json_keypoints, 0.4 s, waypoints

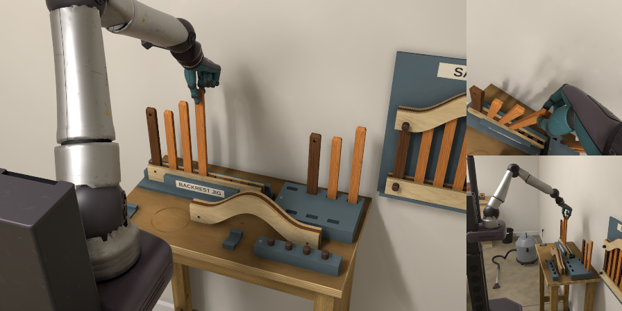R 658 62 1104, -2 0 -100, 100 -7 -2, 0, tips 15 36 124, 16 58 125, 7 45 63, -10 43 55, -22 42 51. Base. Camera -539 -475 1761, 79 29 -54, 34 -94 -2
{"arm": {"points": [660.5, 62.5, 1223.7, 647.8, 63.1, 1104.0, 668.2, 61.7, 1103.6], "thumb": [15.0, 36.0, 124.1], "index": [15.8, 57.6, 125.3], "middle": [6.6, 45.3, 62.8], "ring": [-10.1, 43.3, 55.5], "little": [-21.9, 41.9, 50.6]}, "base": [0.0, 0.0, 0.000]}

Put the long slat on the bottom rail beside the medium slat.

{"arm": {"points": [656.1, 62.0, 1206.5, 645.2, 62.7, 1086.6, 665.1, 61.5, 1086.5], "thumb": [16.4, 50.7, 118.8], "index": [17.9, 43.3, 119.9], "middle": [6.6, 44.5, 63.3], "ring": [-10.5, 42.8, 55.7], "little": [-21.5, 41.9, 50.6]}, "base": [0.2, -0.1, 0.000]}
